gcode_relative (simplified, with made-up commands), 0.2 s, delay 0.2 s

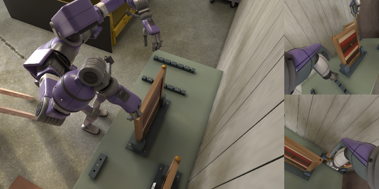R 563 -333 1166, 0 0 -100, 99 -11 0, 7, tips 14 36 124, 20 58 126, 4 58 126, -12 51 122. L 496 120 1043, 11 -37 -92, -79 53 -31, 58, tips 15 -10 124, 21 -84 126, 4 -84 126, -13 -84 122. Base. Camera 713 -639 1818, -17 50 -85, 95 32 0

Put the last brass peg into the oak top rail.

T1 G91 G1 X1.5 Y2.1 Z-6.7 A0.0 B0.0 C0.0 S0.0
T2 G91 G1 X0.0 Y0.0 Z0.0 A0.0 B0.0 C0.0 S58.6
